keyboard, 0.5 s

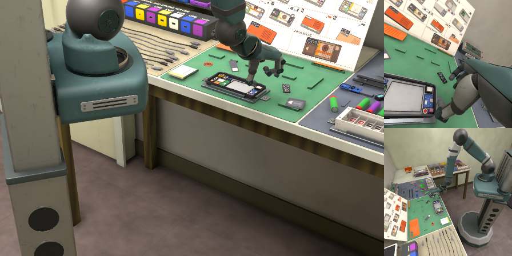R 199 714 1443, 6 98 20, 88 -15 45, 38, tips 15 11 114, 15 84 116, 7 43 74. Base. Camera 767, 0 51 86, 100 0 0

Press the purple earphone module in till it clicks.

> d6 f2 w3 i6 e4 z12 thumb 1 -5 7 index 0 7 6
